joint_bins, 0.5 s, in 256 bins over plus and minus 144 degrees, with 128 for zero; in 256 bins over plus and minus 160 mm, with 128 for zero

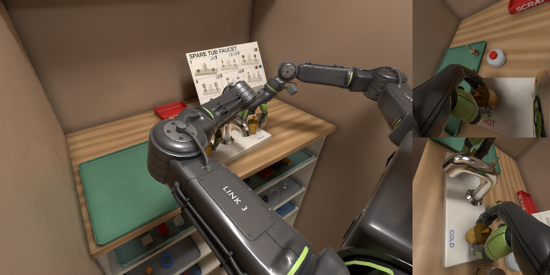R joints 102 62 -97 94 110 -59 -26, 514 -271 62, -1 -1 -100, 61 80 -2, 36, tips 14 22 124, 24 73 125, 6 73 125, -10 40 64, -21 39 58. L joints 102 0 -97 78 68 -97 105, 537 -41 67, -1 1 -100, -87 -50 0, 36, tips 17 -21 124, 23 -72 125, 6 -72 125, -10 -40 64, -21 -39 58. Torso joints 308. Base. Camera 111 354 505, 60 -56 -57, -69 -72 -1

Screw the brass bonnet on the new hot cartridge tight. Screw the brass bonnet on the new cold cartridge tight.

137 127 118 142 97 125 191 54 128 129 128 129 126 128 129 126 128 128 128 125 128 129 126 126 140 130 138 128 151 92 54 128 126 128 128 130 128 128 131 128 128 128 124 128 127 125 128 128 128 128
